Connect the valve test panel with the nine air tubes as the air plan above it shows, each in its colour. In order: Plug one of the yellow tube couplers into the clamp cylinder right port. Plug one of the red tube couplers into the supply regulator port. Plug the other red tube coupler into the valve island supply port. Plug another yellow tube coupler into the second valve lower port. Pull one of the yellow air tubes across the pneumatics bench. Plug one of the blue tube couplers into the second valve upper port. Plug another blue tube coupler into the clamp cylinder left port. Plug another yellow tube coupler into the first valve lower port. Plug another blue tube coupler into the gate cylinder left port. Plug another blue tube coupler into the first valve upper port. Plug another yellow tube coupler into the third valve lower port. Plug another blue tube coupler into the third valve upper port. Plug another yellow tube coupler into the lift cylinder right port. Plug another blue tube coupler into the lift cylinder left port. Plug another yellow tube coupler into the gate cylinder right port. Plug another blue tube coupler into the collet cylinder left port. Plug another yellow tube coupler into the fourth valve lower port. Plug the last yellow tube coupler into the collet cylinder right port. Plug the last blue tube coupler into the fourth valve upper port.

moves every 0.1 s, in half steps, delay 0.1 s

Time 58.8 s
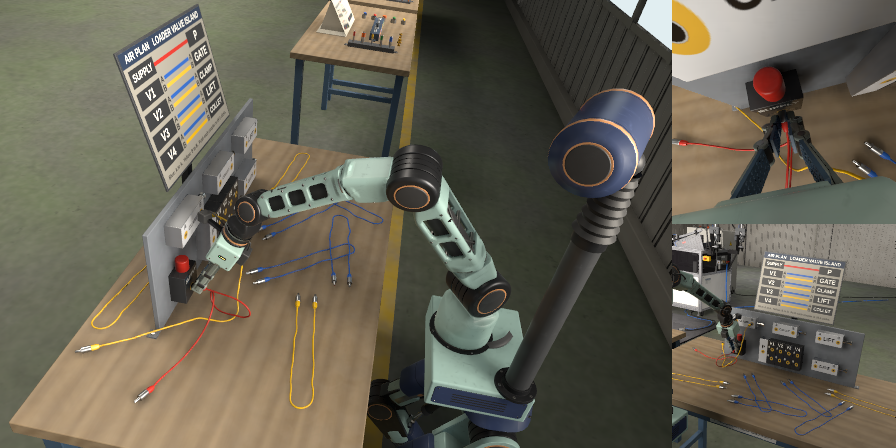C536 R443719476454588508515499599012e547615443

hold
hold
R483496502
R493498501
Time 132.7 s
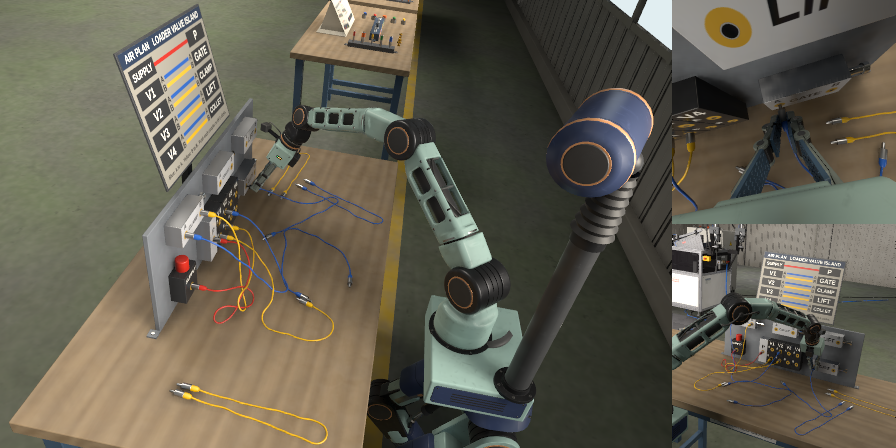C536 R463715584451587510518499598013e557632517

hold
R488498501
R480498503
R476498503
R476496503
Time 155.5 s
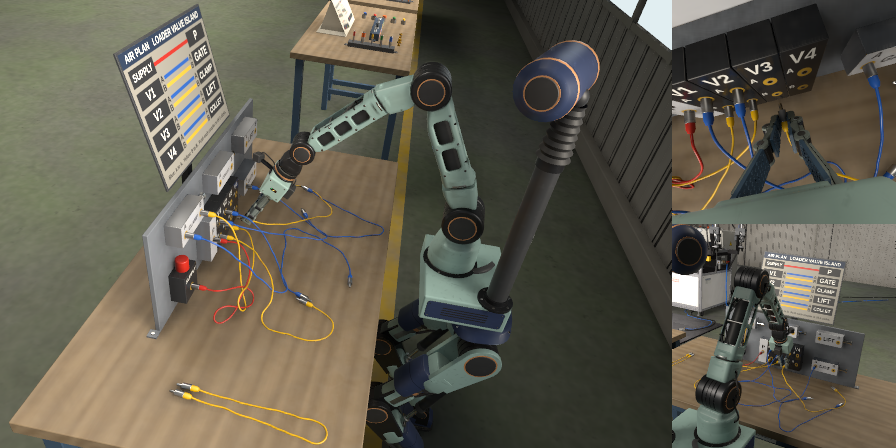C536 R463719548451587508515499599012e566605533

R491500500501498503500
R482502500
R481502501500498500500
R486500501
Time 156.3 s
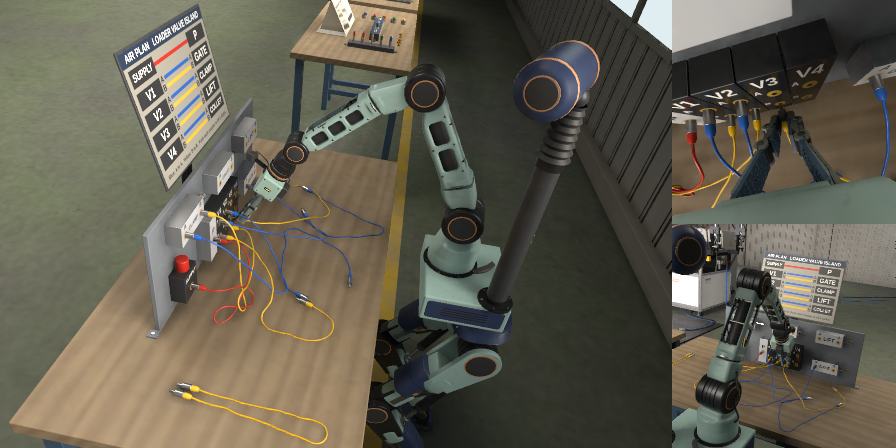C536 R458719548451587508514499599012e563607534

hold
hold
R496498500
hold
hold
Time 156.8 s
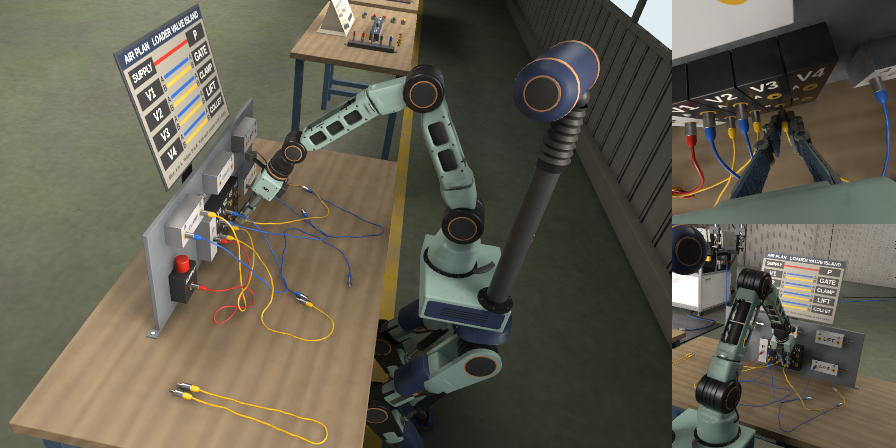C536 R457719548451587507514499599012e562607534

R487498502
R480498503
R478498504
R473496504
R470496505
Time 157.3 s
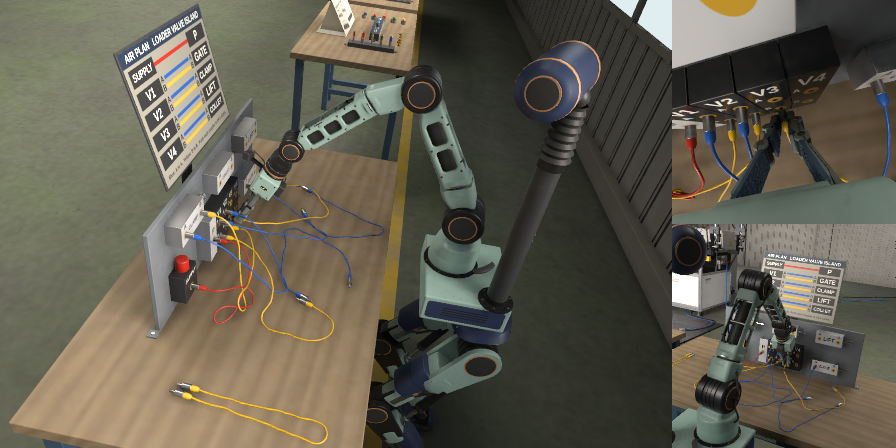C536 R456719549452588507514499599012e561608534

R468494505
R475496505
hold
hold
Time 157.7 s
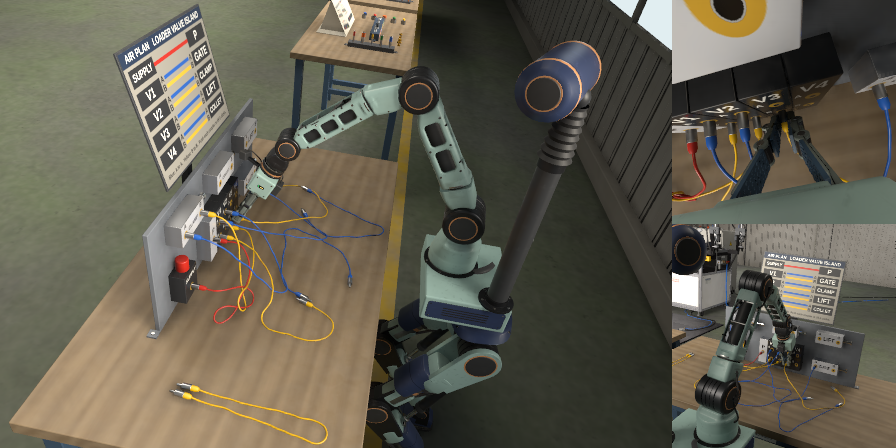C536 R455719549453588507514499599012e560609534

R485500503
R493502501
R500502500
R504502500
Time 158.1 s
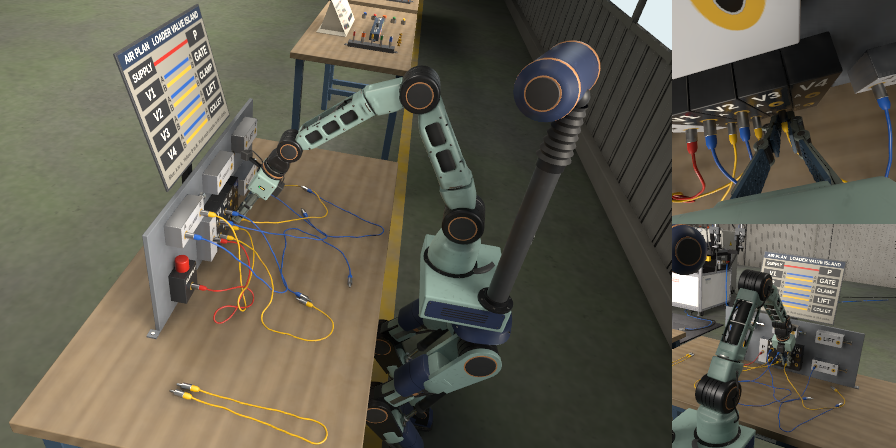C536 R455719549451587507514499599012e560609534

R505502498
hold
hold
hold
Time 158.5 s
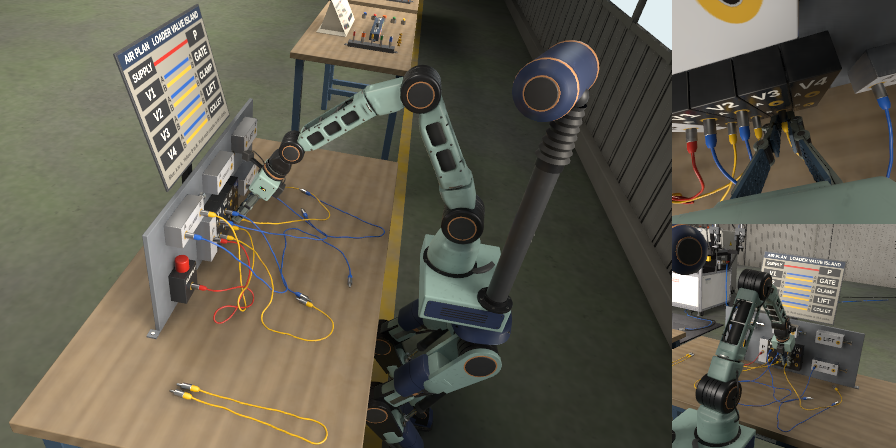C536 R455719549450586508514499599012e561608534

hold
hold
hold
hold
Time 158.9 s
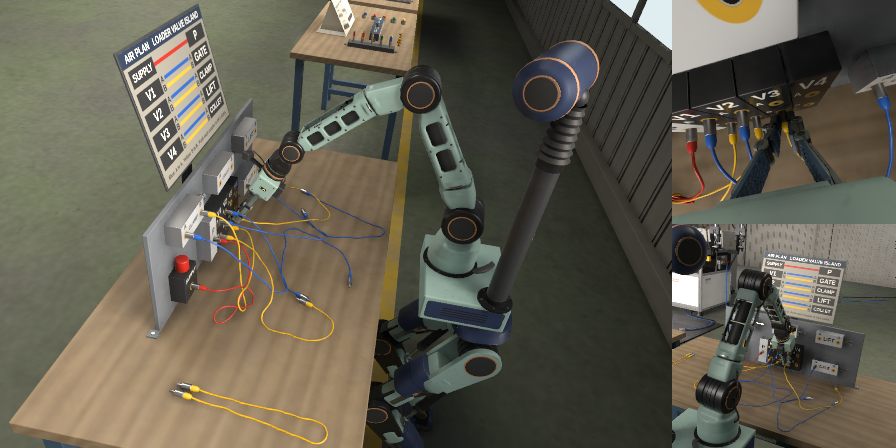C536 R455719549450586508514499599012e561608534

R505500498500500500514
hold
hold
hold
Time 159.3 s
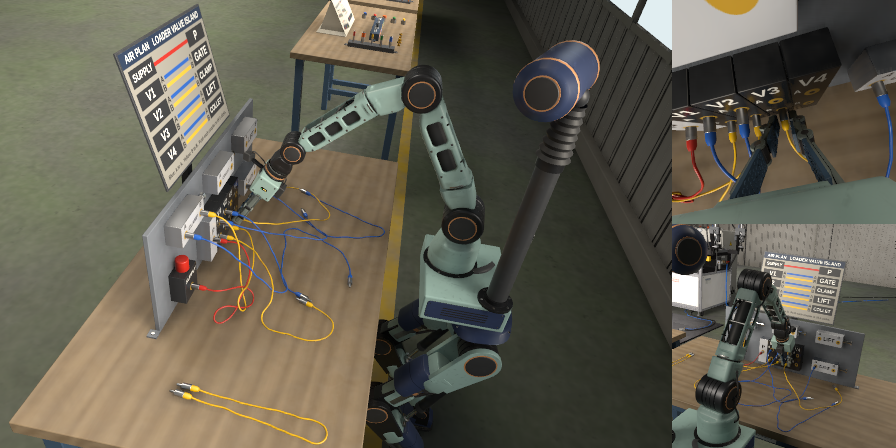C536 R456719549450586508514499599025e562608534

hold
R512488499
R531466496
R550448495500502500500
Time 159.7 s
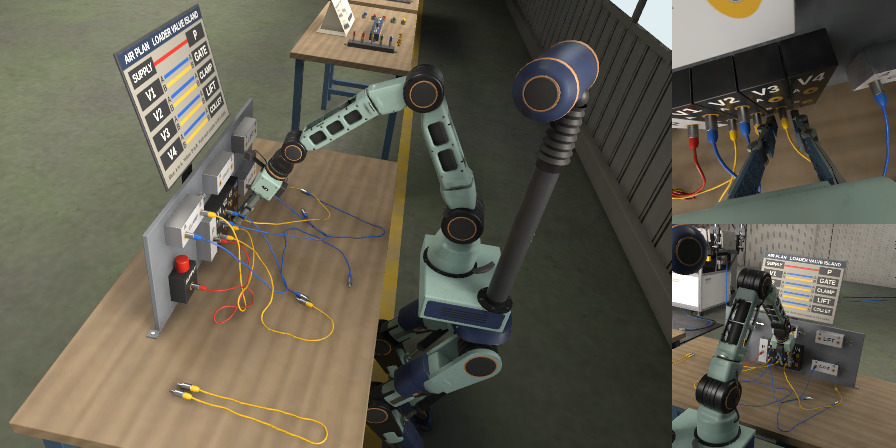C536 R457718549450586508514499599027e563607533

R564440495499508497507
R571446504499520497500
R577458514500534500500
R582474530500544500500
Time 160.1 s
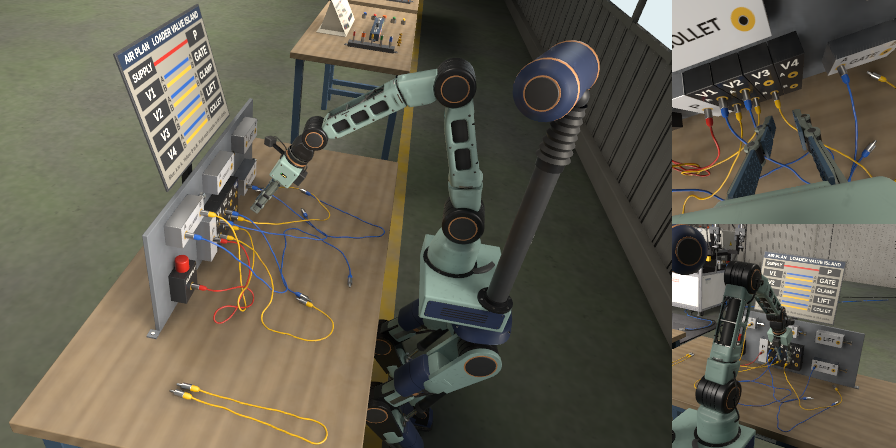C536 R471706549451586513524500597034e578601529

R586488551501552498500
R583502569501556498500
R577512584500558500500
R567522590501556498500
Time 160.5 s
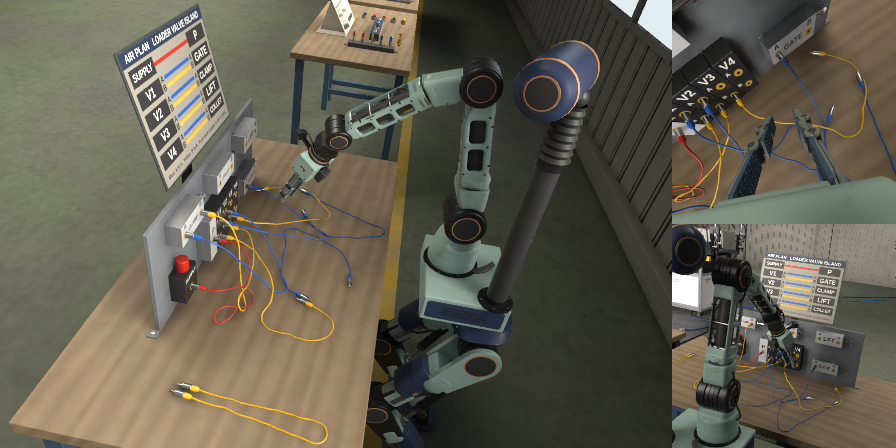C536 R489704560459586530559500581034e591597525

R559532588501554498500
R548546576501552498500
R535558557501546498500
R518562530503532499500
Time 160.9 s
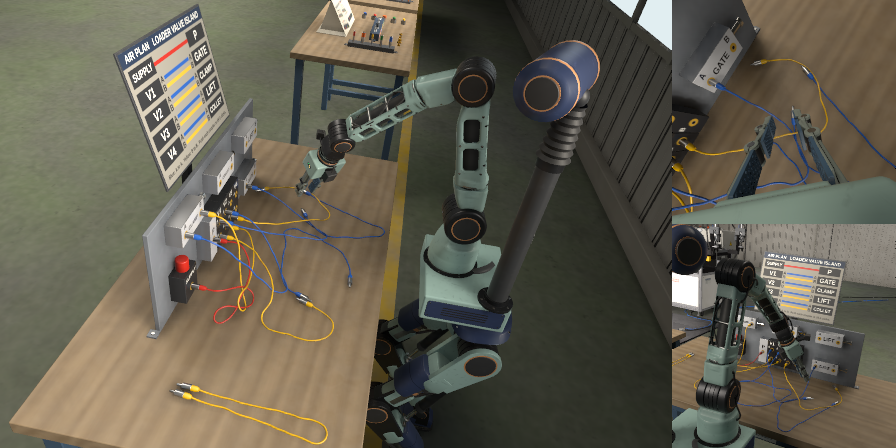C536 R501712578474587543585500552034e588598527

R508566511502520501500
R502548501500510500500
R498520499
hold
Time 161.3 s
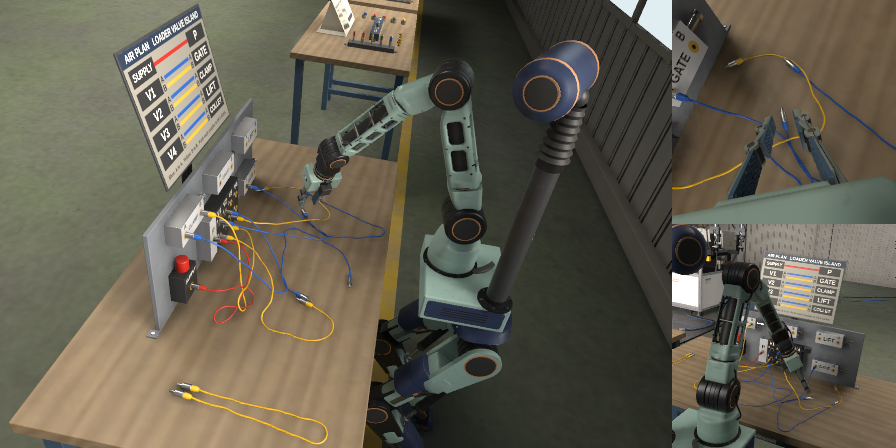C536 R503723581480586546592499540034e576601527

hold
R500502500500500500491
R496520503500498500500
R493540505500496500500
R493544505500496500500
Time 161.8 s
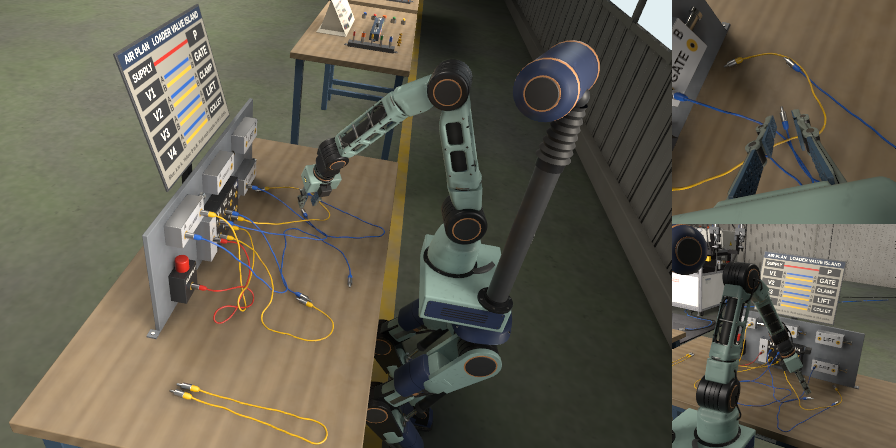C536 R503725581480586546591499541026e574602527

R496536503500496500500
R500526500
R500520500
R501512498
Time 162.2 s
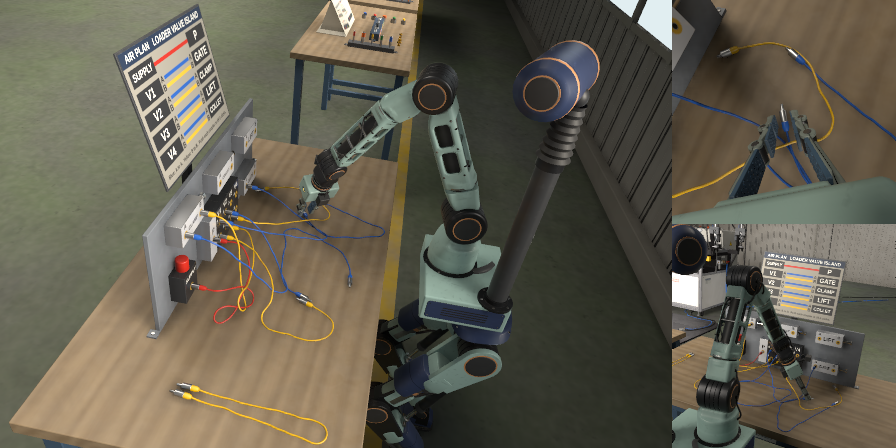C536 R502733581479586546590499543025e567604527

R500504500
hold
R500504500498500499476
hold
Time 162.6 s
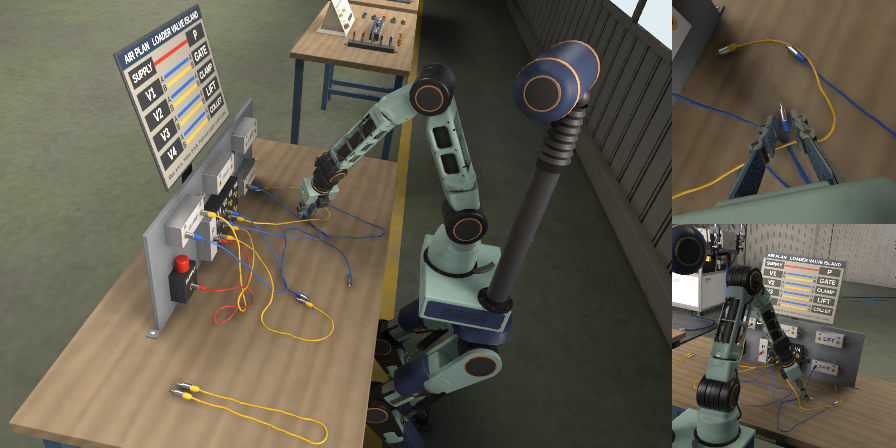C536 R502734581479586546590499543025e566605526

hold
hold
hold
hold
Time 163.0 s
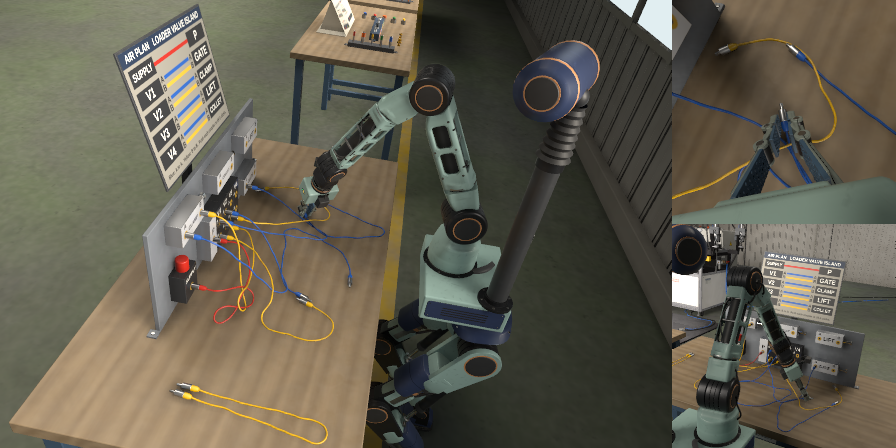C536 R501735581479587545590500543013e566605527

hold
hold
R502472501500498500500
R501442498500492500500
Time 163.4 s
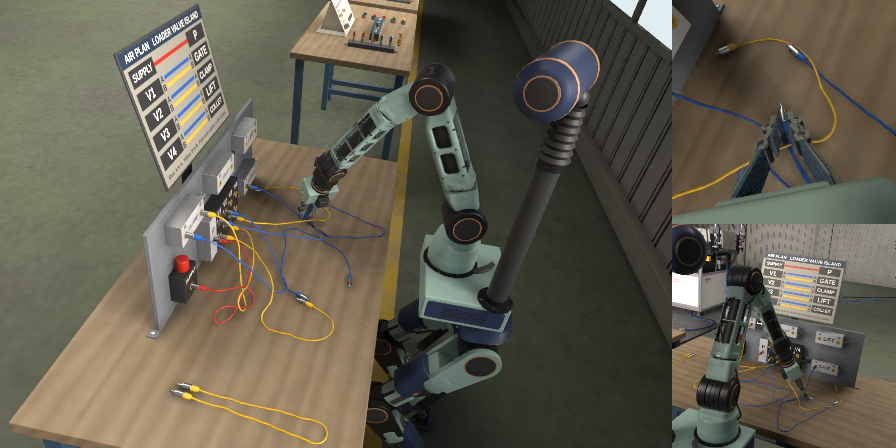C536 R501735581479587545590500543013e566605527

R497424489500480500500
R487420477501468498500
R474418455499458497500
R462420435498450499500
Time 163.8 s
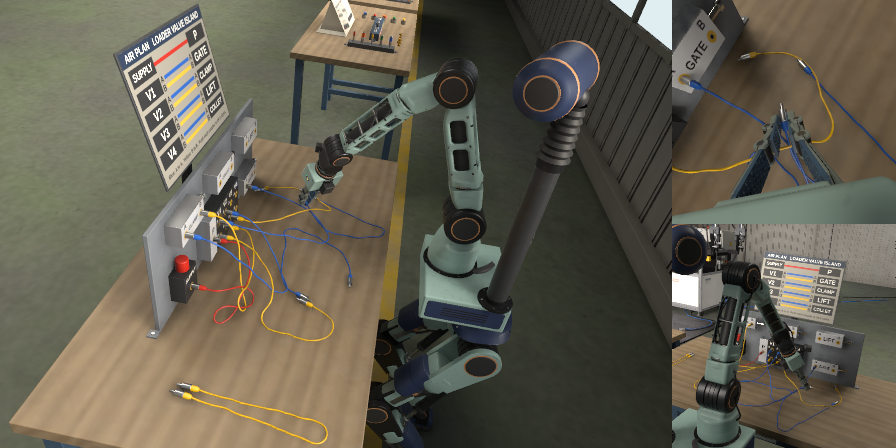C536 R500720579473586542583499555013e581600528

R456424422500448500500
R448434415500446500500
R443446411498446499500
R436458411498448499500
